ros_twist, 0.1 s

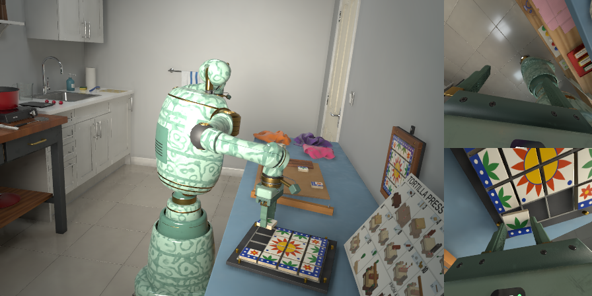R 1 -730 62, 0 0 -100, -83 -55 -1, 49. L 319 339 166, 0 0 -100, 0 -100 0, 110. Base. Camera -612 -1573 569, 44 86 -26, 90 -44 7

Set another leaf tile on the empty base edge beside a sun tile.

right_twist: {linear: {x: -0.091, y: -0.068, z: -0.026}, angular: {x: -0.02, y: 0.00, z: 0.39}}
right_gripper: {position: 0.039}
left_twist: {linear: {x: 0.000, y: 0.000, z: 0.000}, angular: {x: 0.00, y: 0.00, z: 0.00}}
left_gripper: {position: 0.110}
cmd_vel: {linear: {x: 0.000, y: 0.000}, angular: {z: 0.00}}
